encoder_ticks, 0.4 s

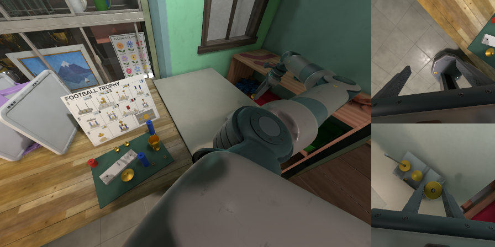R joints 103 119 -102 58 -81 82 -75, 98 -922 184, 25 6 -97, 22 -97 0, 49. L joints 108 72 -84 130 -70 104 -97, 410 365 396, 0 0 -100, 37 -93 0, 128. Torso joints 851. Base. Head -55 50. Camera 96 -64 713, 37 -53 -76, -82 -57 0
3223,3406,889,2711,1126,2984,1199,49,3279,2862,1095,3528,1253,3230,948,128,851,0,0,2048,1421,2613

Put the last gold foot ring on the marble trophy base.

3360,3401,697,2643,1127,2897,1144,39,3277,2863,1094,3530,1250,3229,947,128,853,0,0,2048,1422,2613
